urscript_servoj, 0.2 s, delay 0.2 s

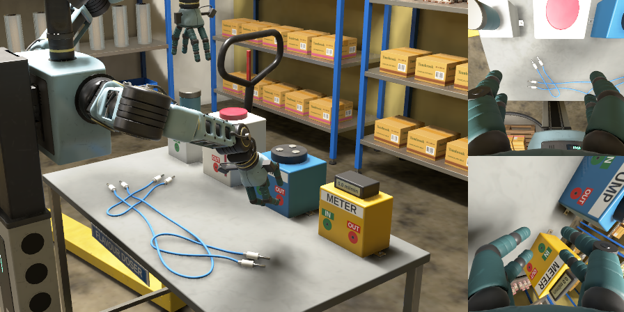R joints 53 113 -76 134 69 -29 3, 408 -389 941, 61 12 -78, 64 51 57, 39, tips 19 -28 131, 19 28 131, -19 28 131, -19 -28 131. L joints 136 18 -112 73 -47 98 -40, 476 79 1209, 0 0 -100, 0 -100 0, 112, tips 19 66 131, 19 -66 131, -19 -66 131, -19 66 131. Torso joints 697. Base. Camera -508 -1514 1568, 55 76 -34, 81 -58 -1
servoj([0.9248, 1.9809, -1.3243, 2.3462, 1.2036, -0.5071, 0.0446]) # right
rq_move(165) # right
set_thumb([0.019, -0.028, 0.131]) # right
set_index([0.019, 0.028, 0.131]) # right
set_middle([-0.019, 0.028, 0.131]) # right
set_ring([-0.019, -0.028, 0.131]) # right
servoj([2.3668, 0.3127, -1.9583, 1.2809, -0.8289, 1.7071, -0.7013]) # left
rq_move(0) # left
set_thumb([0.019, 0.066, 0.131]) # left
set_index([0.019, -0.066, 0.131]) # left
set_middle([-0.019, -0.066, 0.131]) # left
set_ring([-0.019, 0.066, 0.131]) # left
set_torso([0.697])
set_base([0.000, 0.000, 0.0000])

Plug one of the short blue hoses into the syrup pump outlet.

servoj([1.2845, 1.8930, -1.6182, 2.2880, 1.3318, -1.1080, -0.0670]) # right
set_thumb([0.019, -0.028, 0.130]) # right
servoj([2.3659, 0.3142, -1.9595, 1.2851, -0.8301, 1.7042, -0.7004]) # left
set_torso([0.698])
